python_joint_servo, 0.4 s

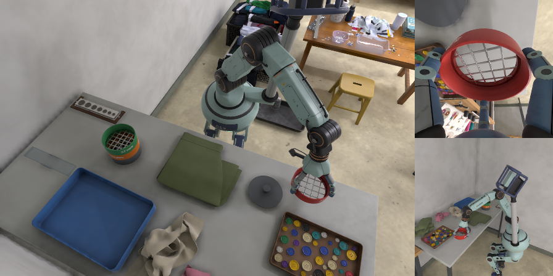R joints -45 19 89 -12 49 -72, 415 396 93, 18 17 -97, -54 84 4, 134, tips 0 -77 148, 65 37 147, -64 37 147. Torso joints 104. Base. Camera 901 114 968, -56 -14 -82, -23 97 0
arm.servo_j([-0.791, 0.330, 1.558, -0.214, 0.857, -1.255])
arm.gripper.move(0.134)
arm.move_thumb(0.000, -0.077, 0.148)
arm.move_index(0.065, 0.037, 0.147)
arm.move_middle(-0.064, 0.037, 0.147)
torso.move(0.104)
base.move(0.000, 0.000, 0.000)

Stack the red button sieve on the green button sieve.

arm.servo_j([-0.693, 0.064, 1.845, -0.250, 0.667, -1.140])
arm.gripper.move(0.120)
arm.move_thumb(0.000, -0.065, 0.151)
arm.move_index(0.045, 0.024, 0.150)
arm.move_middle(-0.047, 0.024, 0.150)
